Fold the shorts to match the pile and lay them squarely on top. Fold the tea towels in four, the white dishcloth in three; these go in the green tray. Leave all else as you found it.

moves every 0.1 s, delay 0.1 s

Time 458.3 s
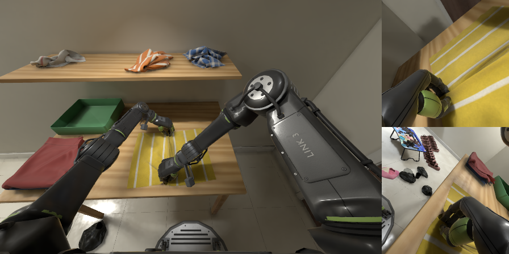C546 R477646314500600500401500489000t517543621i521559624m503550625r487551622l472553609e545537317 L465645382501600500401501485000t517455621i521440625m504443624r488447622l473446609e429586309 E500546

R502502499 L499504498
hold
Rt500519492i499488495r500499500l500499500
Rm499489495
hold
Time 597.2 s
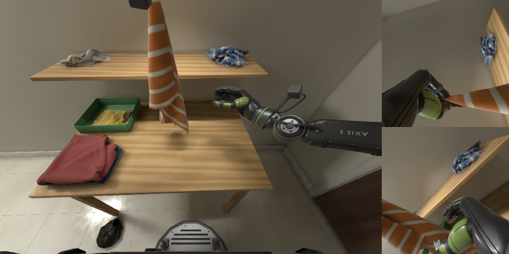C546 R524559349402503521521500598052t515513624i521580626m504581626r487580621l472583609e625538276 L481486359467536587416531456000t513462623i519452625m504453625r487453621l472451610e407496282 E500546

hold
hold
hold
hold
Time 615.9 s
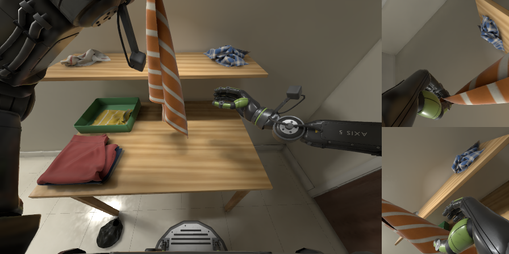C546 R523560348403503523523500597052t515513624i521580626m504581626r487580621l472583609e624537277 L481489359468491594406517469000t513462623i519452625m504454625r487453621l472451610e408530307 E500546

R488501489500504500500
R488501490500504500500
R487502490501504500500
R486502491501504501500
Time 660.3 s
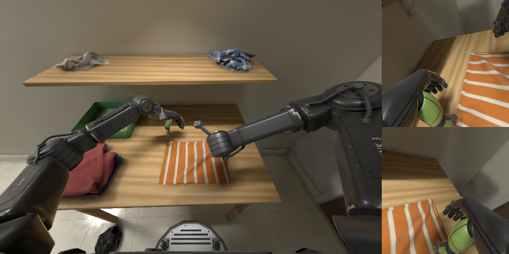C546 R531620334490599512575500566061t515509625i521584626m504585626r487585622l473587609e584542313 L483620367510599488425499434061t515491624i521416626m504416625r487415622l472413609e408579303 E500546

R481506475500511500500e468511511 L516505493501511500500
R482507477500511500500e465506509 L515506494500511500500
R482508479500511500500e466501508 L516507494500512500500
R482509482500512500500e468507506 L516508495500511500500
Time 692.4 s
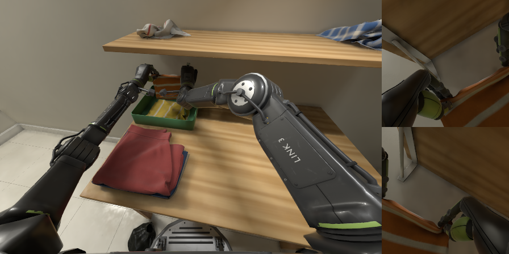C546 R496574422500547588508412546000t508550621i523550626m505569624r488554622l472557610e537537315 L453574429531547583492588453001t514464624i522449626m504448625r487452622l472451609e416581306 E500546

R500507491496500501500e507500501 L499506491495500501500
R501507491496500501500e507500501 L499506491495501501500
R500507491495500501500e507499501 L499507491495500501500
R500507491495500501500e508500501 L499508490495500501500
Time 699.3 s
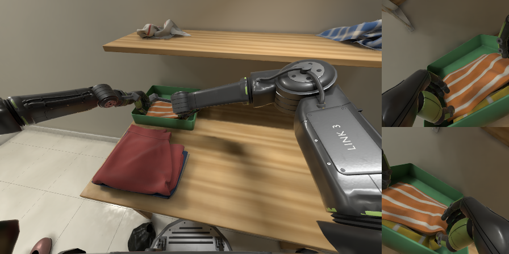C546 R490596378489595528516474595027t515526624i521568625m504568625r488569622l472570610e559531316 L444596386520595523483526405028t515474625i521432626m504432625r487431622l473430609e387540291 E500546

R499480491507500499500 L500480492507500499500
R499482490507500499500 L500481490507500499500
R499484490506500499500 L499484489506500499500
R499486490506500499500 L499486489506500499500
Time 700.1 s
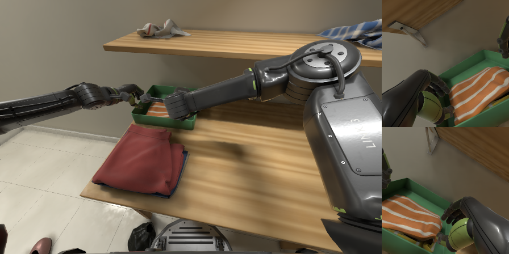C546 R489585373492590542516459590027t515526624i521568625m504568625r488569622l472570610e559523314 L443585381522590536484540410028t515474625i521432626m504432625r487431622l473430609e380540282 E500546

hold
L501499499
hold
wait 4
R502499504498500501500t500487500i500513500m500513500r500511500l500513500 L503501506498500501500t500510500i500490500m500491501r500490500l500491500
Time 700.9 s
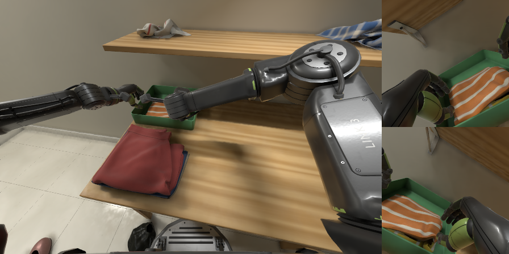C546 R489585373492590542515459590027t515526624i521568625m504568625r488569622l472570610e559524314 L443585380522590536484540410028t515474625i521432626m504432625r487431622l473430609e380541282 E500546

R502500510496500501500t500485500i500515500m500515500r500515500l500515500 L505503512496500501500
R502502514495500501500r500512500 L506504515495500501500m500492500l500492500
R502503514494500501500i500505500 L506505516495500501500l500496500
R502504514494500501500r500502500 L506506515494500501500
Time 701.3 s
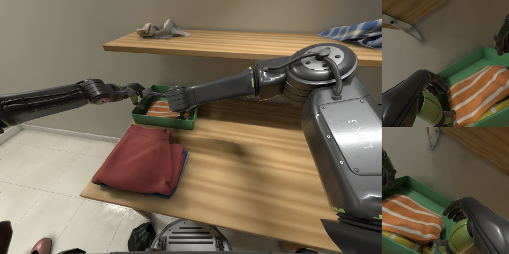C546 R489586378490593535516467593056t515511624i521582625m504583625r488583622l472585610e559525315 L445587387521593530484533407047t515484625i521422626m504422625r487422622l472420609e386538289 E500546

R501505514494500501500 L505508515493500501500
R501506514494500502500 L505510515494500502500
R501507514494500502500 L506511514494500502500
R501510513493500500500 L506512512494500502500e518500517
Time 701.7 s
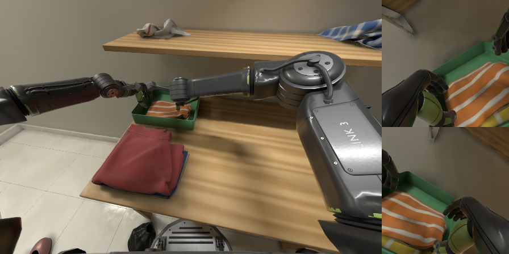C546 R489590384489596525517477596057t515511624i521583625m504583625r488584622l472585610e558529316 L447593393519596520483523404047t515484625i521422626m504422625r487422622l472420609e393537297 E500546

R500510512494500499500 L505512510495499502500e517502516
R500512511495501498500 L504514509495499503500e516505514
R500513509495501498500 L503515507496500503500e515507514
R500514508496500498500 L503514506497500503500
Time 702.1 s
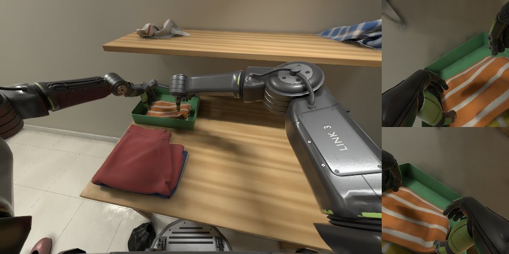C546 R489596389491598516517486597057t515511624i521583625m504583625r488584622l472585610e553534317 L448600397516598512483514403047t515484625i521422626m504422625r487422622l472420609e400539303 E500546

R500513507496500498500 L503515505497500502500
R500514506496501498500 L503514504497499502500
R500512504497501499500e492519502 L503513503497499502500
R501507502499500499500 L502507501
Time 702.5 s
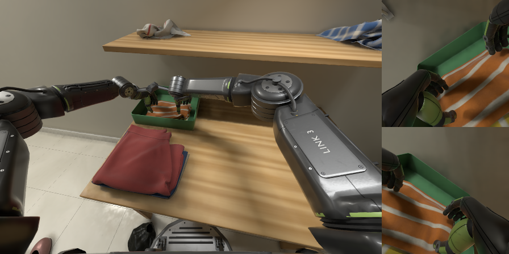C546 R489603392494599510517491598057t515511624i521583625m504583625r488584622l472585610e549541318 L449607399513599507483509402047t515484625i521422626m504422625r487422622l472420609e405542306 E500546

R502502500
hold
L500498499500500501500
hold
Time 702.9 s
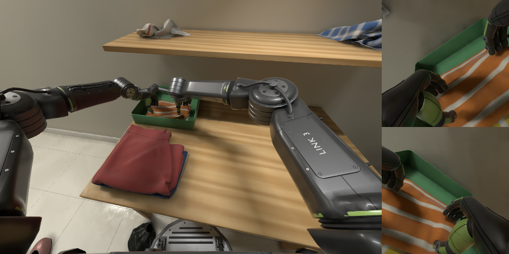C546 R489604392495599510517491598057t515511624i521583625m504583625r488584622l472585610e549542318 L449607400512599506483508402047t515484625i521422626m504422625r487422622l472420609e405543307 E500546

hold
hold
hold
L502498498
hold
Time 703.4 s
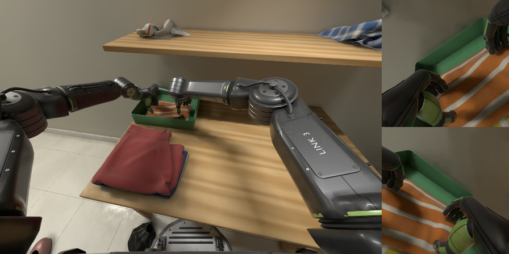C546 R489604392495599510517491598057t515511624i521583625m504583625r488584622l472585610e549542318 L449607399512599506483508402047t515484625i521422626m504422625r487422622l472420609e405542307 E500546

hold
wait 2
R500500499 L501500499
hold
R501501499 L501501499
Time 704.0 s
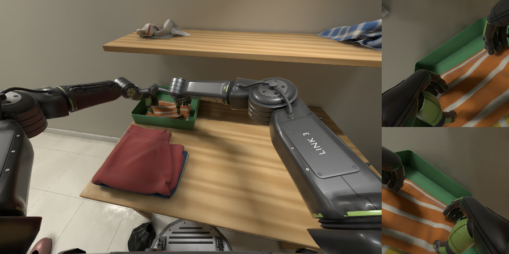C546 R489604392495599510517491598057t515511624i521583625m504583625r488584622l472585610e548542318 L449608399512599506483508402047t515484625i521422626m504422625r487422622l472420609e405543307 E500546

hold
R501500499 L501500499
R501500499 L502500499
R501501499 L502501499
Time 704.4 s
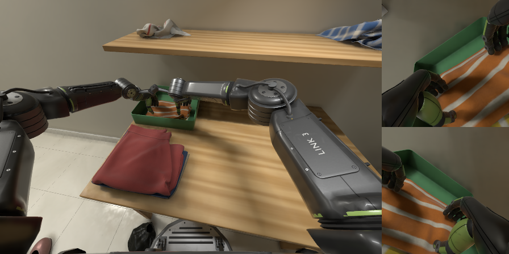C546 R489605392495599510517491598057t515511624i521583625m504583625r488584622l472585610e548542318 L449608400512599506483508402047t515484625i521422626m504422625r487422622l472420609e405543307 E500546

R501501500 L501501499
L501501499
R501500499
R501500499 L501500499
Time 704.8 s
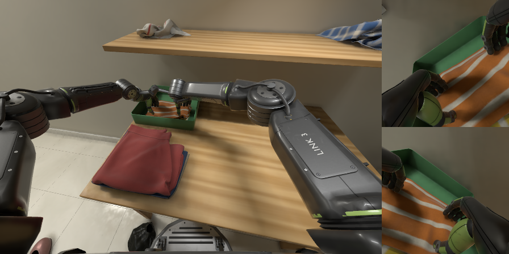C546 R489605392495599510517491598057t515511624i521583625m504583625r488584622l472585610e548543318 L449609400512599506483508402047t515484625i521422626m504422625r487422622l472420609e406543307 E500546

R501501499 L501500499
L501501499
R501500499
R501500499
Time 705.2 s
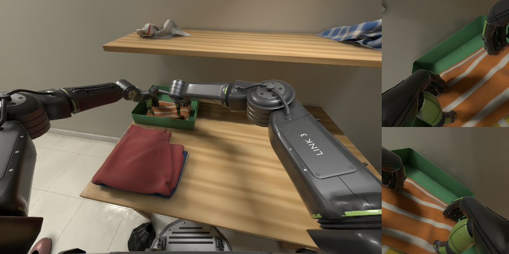C546 R489606392495599510517491598057t515511624i521583625m504583625r488584622l472585610e548543318 L449610400512599506483508402048t515485625i521422626m504422625r487422622l472420609e406544307 E500546

L501500499
R501500499 Lt500499500
hold
R501500499 L502501499
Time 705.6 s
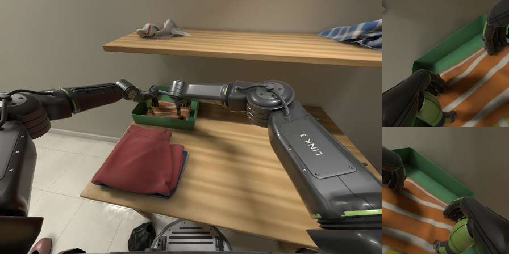C546 R489607392495599510517491598057t515511624i521583625m504583625r488584622l472585610e548543318 L449610400512599506483508402048t515484624i521422626m504422625r487422622l472420609e406544307 E500546

hold
L501500499
hold
Lt501499500
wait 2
R501500499
hold
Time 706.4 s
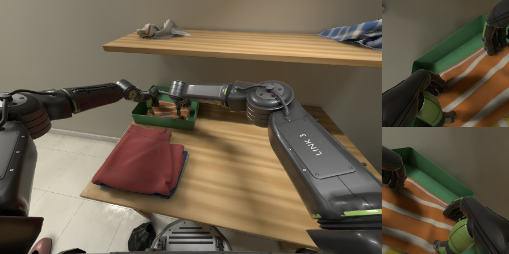C546 R489607392495599510517491598057t515511624i521583625m504583625r488584622l472585610e548544318 L450610400511599506483508402048t515484624i521422626m504422625r487422622l472420609e406544308 E500546

R501500500
R500500500 Lt501499500
R500500499
hold
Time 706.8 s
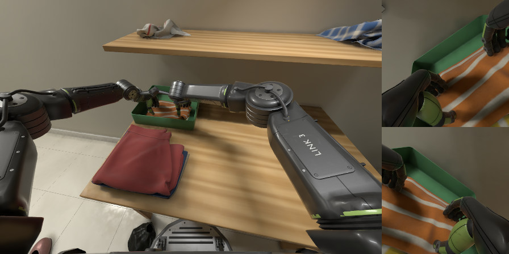C546 R488607393495599510517491598057t515511624i521583625m504583625r488584622l472585610e547544318 L450610400511599506483508402047t515484624i521422626m504422625r487422622l472420609e406544308 E500546

R501500499 L501501499
Lt502499499
R501500499 L501500499
R501500499
Lt501499500
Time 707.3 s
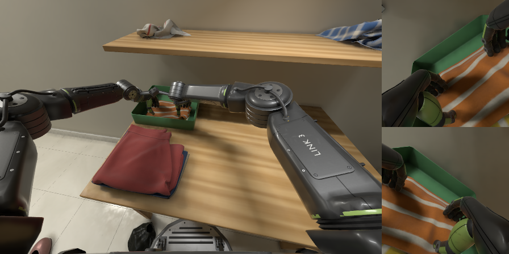C546 R488608393495599510517491598057t515511624i521583625m504583625r488584622l472585610e547544318 L450610400511599506483508402047t516484624i521422626m504422625r487422622l472420609e406544308 E500546

R501500499
L501500499t500499501
hold
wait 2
R502500499
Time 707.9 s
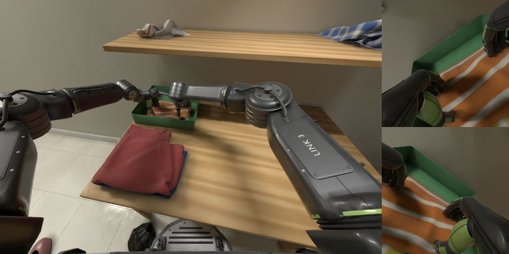C546 R489608393495599510517491598057t515511624i521583625m504583625r488584622l472585610e547544318 L450610400512599506483508402047t516484624i521422626m504422625r487422622l472420609e406544308 E500546

R503500499
R504500499 Lt500499500
R504500499
R504500499
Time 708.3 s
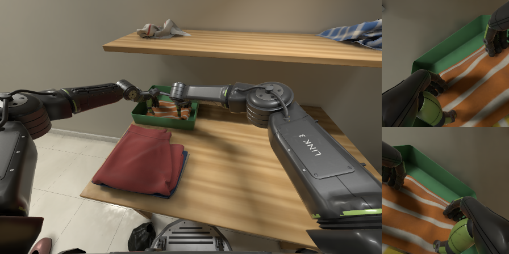C546 R490609392495599510517491598057t515511624i521583625m504583625r488584622l472585610e549544318 L450610400512599506483508402047t516484624i521422626m504422625r487422622l472420609e406544308 E500546

R504500499 Lt499500500
R504500499
R504500498
R504500498
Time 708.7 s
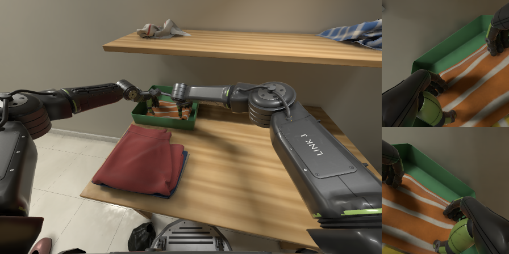C546 R491609392495599510517491598057t516511624i521583625m504583625r488584622l472585610e550544318 L450610400512599506483508402047t515484624i521422626m504422625r487422622l472420609e406544308 E500546

R505500499
Rt498500501
Rm501500500
R501499499
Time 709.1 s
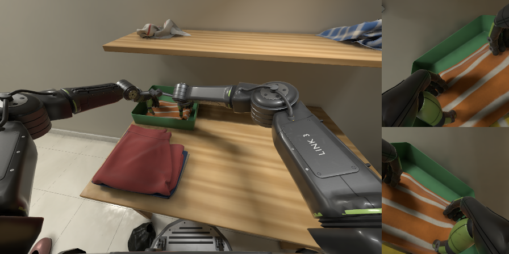C546 R492609392495599510517491598057t516511625i521583625m504583625r488584622l472585610e551544318 L450610400512599506483508402047t515484624i521422626m504422625r487422622l472420609e406544308 E500546

hold
Ri500498500r500494500l500495500
Rt499505499i500496500m499498500l500494500
R501498499t500509499i500494500m499497500 L500499499
R501492498501500501500t500510499i500494500m500496500r500497500l500498499 L500493498501500499500
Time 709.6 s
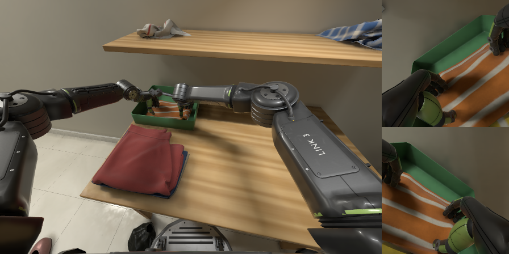C546 R492609392495599510517491598051t516515625i521579625m504582625r488578622l472579610e551544318 L450610400512599506483508402047t515484624i521422626m504422625r487422622l472420609e406544308 E500546

R501486498502500502500t499506499i500495500m500495500r500495500l500496500 L499486498502500498500
R501483497503499503500i500496500m500495500r500494500l500495500 L498482497503500498500
R501483494503499503500i500497500m500496500r500494500l500494500 L498481495503500498500
R501483491504500502500t500490500i500508500m500506500r500510500l501507500 L497481492504501498500
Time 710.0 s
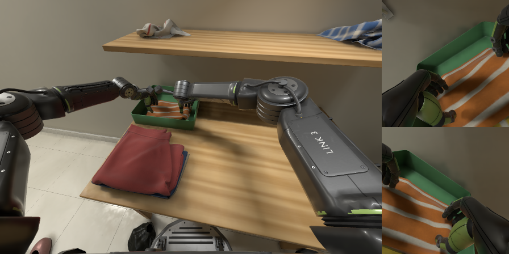C546 R492603391491599514517488598039t515521624i521574625m504576625r488572622l472574609e555540318 L449604399515598509484512402047t515484624i521422626m504422625r487422622l472420609e402542305 E500546

R500485489505500501500t500490501 L496483490505501498500
R501492493 L497490493
R501497497501500500500r500503499l500505500 L500497497
L501499499500500500500
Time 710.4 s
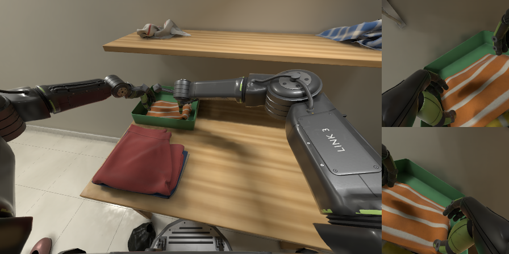C546 R492599389490598519517483597056t515511625i521582625m504583625r488584622l473583610e557537318 L447600397516598514483517403047t515484624i521422626m504422625r487422622l472420609e398540302 E500546

hold
hold
R500490491503500500500t500504500i500496500m500496500r500496500l500498500 L498489491503500499500t500503500i500498500m500498500r500498500l500498500
R499482483506500501500t500506500i500495500m500495500r500495500l500497500 L496480484506500498500
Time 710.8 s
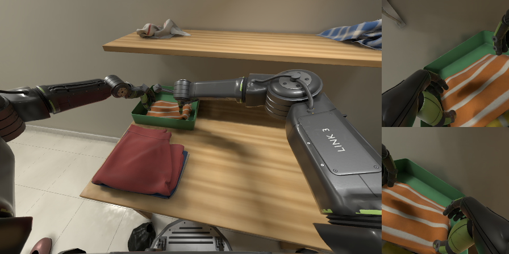C546 R491598387490597520517482597055t515511625i521582625m504582625r488583621l473585610e558536317 L447598395517597515483518403048t515484624i521422626m504422625r487421622l472419609e396540300 E500546

R499479479507500501500i500495500m500495500r500495500 L495477480507500498500l500498500
R499481479507499500500t500504500i500496500m500495500r500495500l500497499 L496479480506501498500
R500484479t500504499i500498500m500499500l500495500 L496482480503500497500
R502487478501498500500t501514497i500493499m500496499 L496485478500500496500
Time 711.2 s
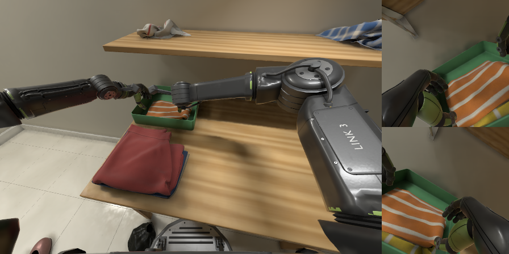C546 R491589379490595529516473595043t515517625i521576625m504576625r488576621l473580609e562530316 L445589387521595524484527405051t515486624i521420626m504420625r487420622l472417609e387538291 E500546

R506489474t500504500i500498500m500498500 L495486475499500495500
R510489471500498500500t500510498i500494499m500495499l500499500 L495486473498499494500e484496477
R513489469500497500500t499493501i500503500m500501500 L495487471498499494500
R517489468i500503501 L495488471498500495500
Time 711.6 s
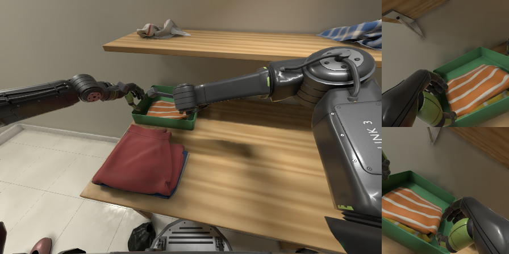C546 R494585367488595530513472595031t516526623i521571624m504573625r488576621l473577610e569525313 L442584376529593522487527404051t515486624i521420626m504420625r487420622l472417609e380537281 E500546

R519490469499498500500 L494490472497500494500
R521488471499497500500 L495491474497500493500
R523486474499498499500 L496493478497500493500
R524484476498498499500 L496494481496500493500
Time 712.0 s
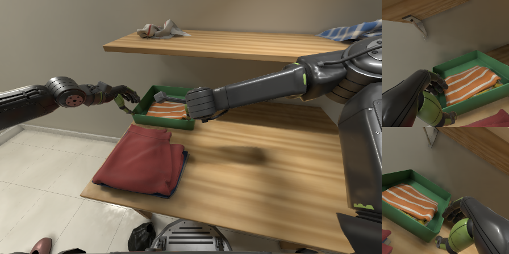C546 R503579354488595529510472596042t515519624i521575626m504575625r488576621l473577610e580520309 L440580365538591519490524403051t515486624i521420626m504420625r487420622l472417609e374540271 E500546

R526483477496498498500 L496495483495500492500
R528481478496499498500 L498496484495499492500
R530480479497499498500 L498497486495499492500
R531480479497498498500 L498497486496500491500
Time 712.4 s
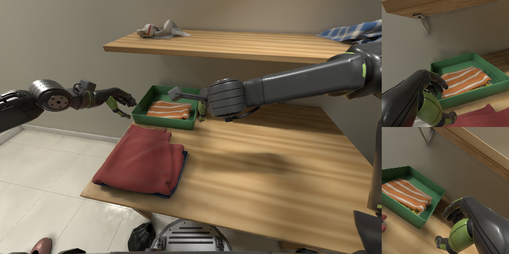C546 R515571344489596524507476597042t515519624i521575626m504575625r488576621l473577610e594515300 L438579358549586513494518402051t515486624i521420626m504420625r487420622l472417609e371542264 E500546

R531479481496498498500 L499497487496500491500
R531478484496499498500 L499498487495500492500
R530477487497499498500e527496472 L498499486495500492500
R528477489497498498500e524497472 L499498486496500492500
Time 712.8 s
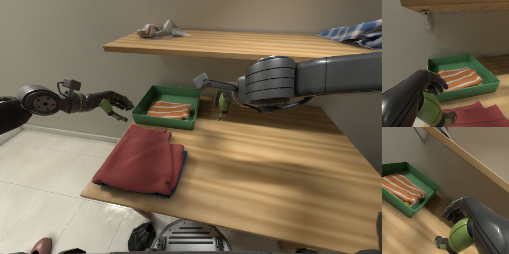C546 R528562337491598519504481598042t515518624i521575626m504575625r488576621l473577610e607514288 L438578352560580507496512401051t515486624i521420626m504420625r487420622l472417609e369545259 E500546

R527476491498499498500 L499498486497499493500
R526476493499500498500 L499499486497499494500
R524476493499500498500 L500499486497500495500
R523476493499499498500 L500499487498500495500
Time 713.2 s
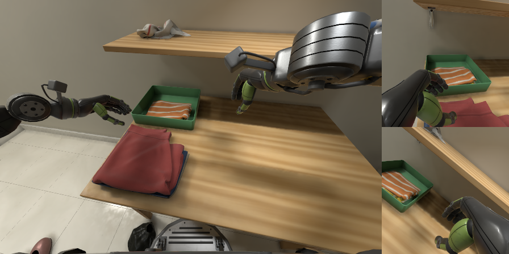C546 R539552334494598517503483599042t515518624i521575626m504575625r488576621l473577610e615514278 L437577346567574504498508400051t515486624i521420626m504420625r487420622l472417609e368548253 E500546

R522476494499499498500 L500499487498500495500
R521476495499500498500 L501499488497500495500
R519476495499500498500 L501499488497499495500
R519477496499500498500 L501499488498499495500
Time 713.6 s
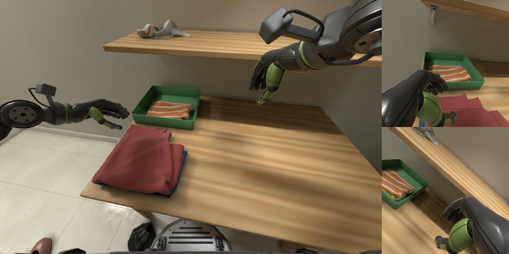C546 R549541331497599515501485599042t515518624i521575626m504575625r488576621l473577610e619515272 L438577340573569502499504400051t515486624i521420626m504420625r487420622l472417609e367550248 E500546

R518477496500500498500 L500500489498500495500
R517477496500499498500e503497489 L501500489498500496500
R516477496499499498500 L501499490498500496500
R515479496 L501499491498500496500
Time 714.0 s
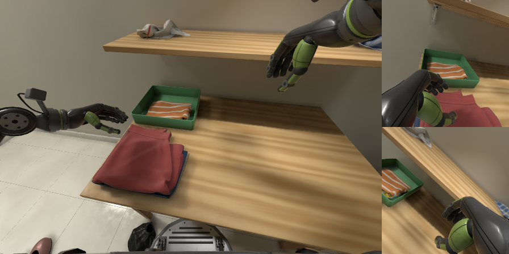C546 R556531330499599514500485599042t515518624i521575626m504575625r488576621l473577610e621515267 L438577336577563501500501400051t515486624i521420626m504420625r487420622l472417609e367552243 E500546

R509487498 L501500494
hold
hold
hold
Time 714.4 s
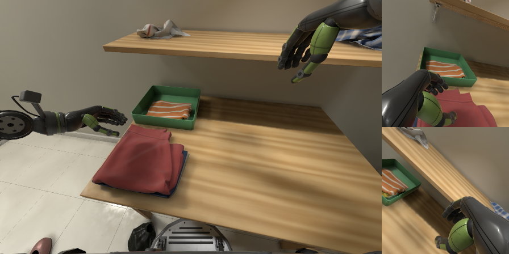C546 R558528329499599514500486599042t515518624i521575626m504575625r488576621l473577610e621515266 L438577334579562500500500400051t515486624i521420626m504420625r487420622l472417609e367552241 E500546

R501500500
hold
L500500501
hold
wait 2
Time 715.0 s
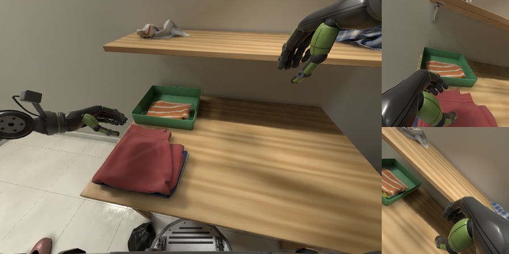C546 R559528329500599514500486599042t515518624i521575626m504575625r488576621l473577610e622515266 L438577334579562500500500400051t515486624i521420626m504420625r487420622l472417609e367552242 E500546

B500497499
B499489495
B497477490
B496466486
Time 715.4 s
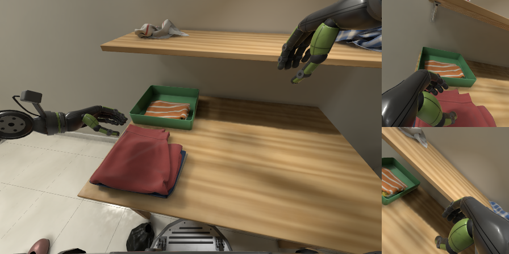C546 R559528329500599514500486599042t515518624i521575626m504575625r488576621l473577610e624515266 L439578334579561500500500400051t515486624i521420626m504420625r487420622l472417609e369552242 E500546

B494456482
B493448478
R500499499500500500500 B492441475
B492438474
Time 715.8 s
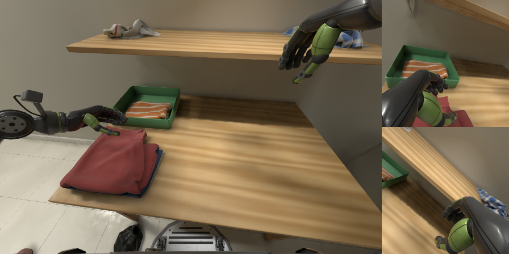C546 R559528329500599514500486599042t515518624i521575626m504575625r488576621l473577610e619515267 L439577334579562500500500400051t515486624i521420626m504420625r487420622l472417609e364552241 E500546

B492437473
B492439474
B492443476
B493449478
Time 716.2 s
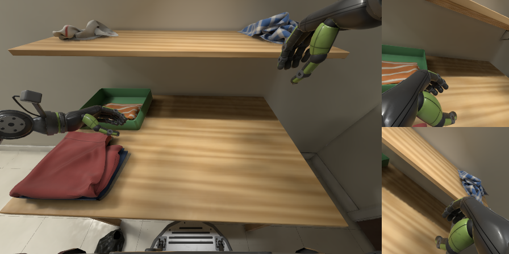C546 R558528329499599514500486599042t515518624i521575626m504575625r488576621l473577610e620514266 L438577334578562500500500400051t515486624i521420626m504420625r487420622l472417609e366552241 E500546

B494456481
B496465485
B497476490
R497499501 B499488495
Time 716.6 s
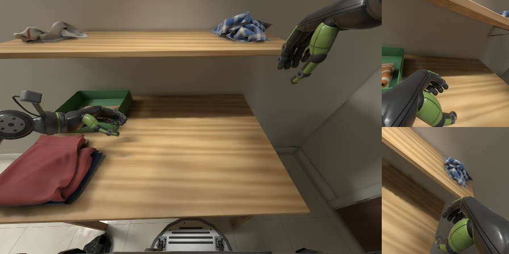C546 R558528329499599514500486599042t515518624i521575626m504575625r488576621l473577610e620514267 L437577334578562500500500400051t515486624i521420626m504420625r487420622l472417609e365552242 E500546

hold
hold
hold
hold
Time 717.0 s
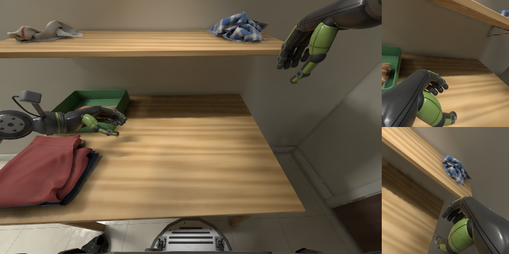C546 R558528329500599514500486599042t515518624i521575626m504575625r488576621l473577610e622514266 L438577334579562500500500400051t515486624i521420626m504420625r487420622l472417609e367552241 E500546

hold
hold
L500499500
hold
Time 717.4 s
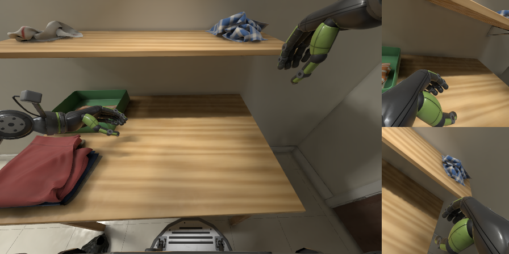C546 R558528329500599514500486599042t515518624i521575626m504575625r488576621l473577610e621515266 L438577334578562500500500400051t515486624i521420626m504420625r487420622l472417609e367552242 E500546

hold
hold
R501498500 L501497500
R501492500e500493500 L501492500e500493500
R500485500e500485500 L501485500e500484500
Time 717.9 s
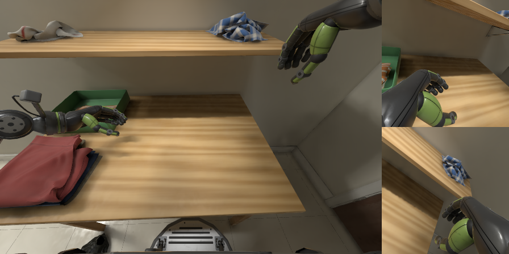C546 R559528329500599514500486599042t515518624i521575626m504575625r488576621l473577610e621514266 L438577334579562500500500400051t515486624i521420626m504420625r487420622l472417609e367551242 E500546

R500479500e500480500 L500479500e500480500
R501475500e499478500 L500475500e500480500
R501475500e499478500 L500475500e500480500
R501478500e500479500 L501478500e500480500
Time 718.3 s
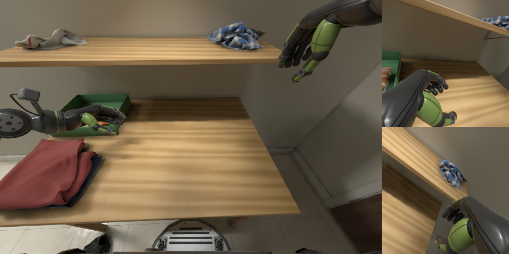C546 R558526329500599514500486599042t515518624i521575626m504575625r488576621l473577610e621512266 L438575334579562500500500400051t515486624i521420626m504420625r487420622l472417609e367551242 E500546

R501480500e500480500 L501480500e500480500
R501481500e500481500 L501480500e500480500
R500481500e500481500 L501481499e500480500
R500479500e500480500 L500479500e500480500
